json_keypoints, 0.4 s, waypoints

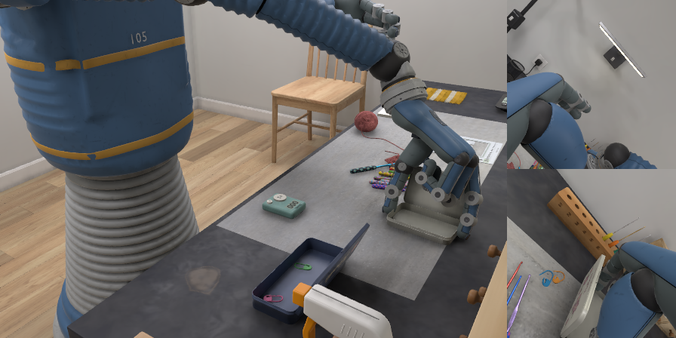R 888 20 25, -2 -34 -94, 100 -7 0, 84, tips 26 0 198, 26 147 200, 11 72 101, -19 69 90. L 604 245 330, 56 -82 -13, -83 -56 -4, 154, tips 26 17 196, 37 -167 199, 7 -168 200, -22 -169 194. Camera 1083 -830 524, -53 73 -44, 82 57 -2
{"right": {"points": [890.6, 61.5, 137.4, 836.0, 23.9, 24.7, 939.6, 16.7, 24.8], "thumb": [26.3, -0.5, 198.5], "index": [25.9, 146.8, 200.3], "middle": [11.0, 71.6, 101.5], "ring": [-19.3, 69.2, 89.6]}, "left": {"points": [536.7, 343.3, 346.0, 532.4, 196.5, 326.7, 675.8, 294.1, 333.2], "thumb": [26.4, 17.3, 196.4], "index": [37.1, -167.0, 198.5], "middle": [7.0, -167.6, 199.6], "ring": [-22.1, -168.6, 193.7]}}

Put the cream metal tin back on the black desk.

{"right": {"points": [890.9, 61.3, 136.9, 832.7, 24.0, 24.3, 943.0, 16.4, 24.1], "thumb": [26.2, -5.8, 198.3], "index": [26.1, 151.5, 200.1], "middle": [11.1, 71.7, 101.4]}, "left": {"points": [536.8, 343.3, 346.0, 532.4, 196.5, 326.5, 675.9, 294.0, 333.2]}}
